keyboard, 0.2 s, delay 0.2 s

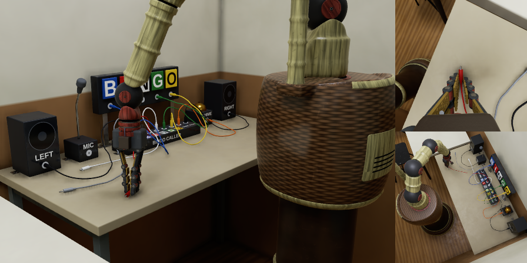R -201 508 1197, -1 100 -8, -97 1 25, 11. Base. Camera 1308, 0 27 96, 100 0 0

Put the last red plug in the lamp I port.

> a1 r12 w2 x10
